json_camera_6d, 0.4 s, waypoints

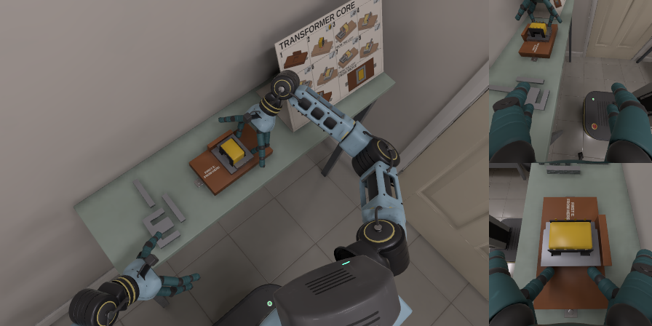R -4 -57 1157, -51 67 54, -64 -71 28, 112, tips 19 -92 115, 19 92 115, -19 34 130, -19 -33 130. L -168 228 918, 50 -19 85, 70 66 -26, 112, tips 19 66 131, 19 -66 131, -19 -66 131, -19 66 131. Base. Camera 1075, 7 -43 -90
{"right": {"position": [-0.004, -0.057, 1.157], "rotation": [-0.575, 0.202, -0.793, -0.642, -0.712, 0.284], "gripper": 0.112, "thumb": [0.019, -0.092, 0.115], "index": [0.019, 0.092, 0.115], "middle": [-0.019, 0.034, 0.130], "ring": [-0.019, -0.033, 0.130]}, "left": {"position": [-0.168, 0.228, 0.918], "rotation": [0.508, -0.725, -0.465, 0.703, 0.661, -0.262], "gripper": 0.112, "thumb": [0.019, 0.066, 0.131], "index": [0.019, -0.066, 0.131], "middle": [-0.019, -0.066, 0.131], "ring": [-0.019, 0.066, 0.131]}, "base": [0.000, 0.000, 0.000]}

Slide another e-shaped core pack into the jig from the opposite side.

{"right": {"position": [-0.008, -0.055, 1.156], "rotation": [-0.574, 0.201, -0.794, -0.642, -0.712, 0.284], "gripper": 0.112, "thumb": [0.019, -0.092, 0.115], "index": [0.019, 0.092, 0.115], "middle": [-0.019, 0.034, 0.133], "ring": [-0.019, -0.034, 0.132]}, "left": {"position": [-0.168, 0.229, 0.918], "rotation": [0.507, -0.725, -0.466, 0.703, 0.661, -0.263], "gripper": 0.112, "thumb": [0.019, 0.066, 0.131], "index": [0.019, -0.066, 0.131], "middle": [-0.019, -0.066, 0.131], "ring": [-0.019, 0.067, 0.131]}, "base": [0.000, 0.000, 0.000]}
